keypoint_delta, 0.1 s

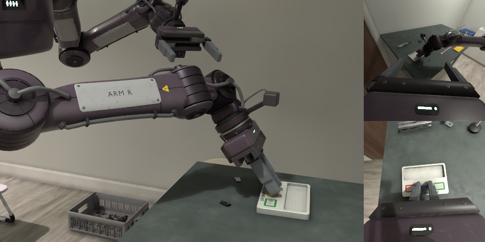R 172 315 702, 54 82 -18, -31 0 -95, 19. L 30 99 947, 38 36 -85, -91 -5 -42, 110. Camera 345, 0 26 97, 100 0 0

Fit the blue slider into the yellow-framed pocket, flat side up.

R500502500499500494502500505 L500500500500500500500500500
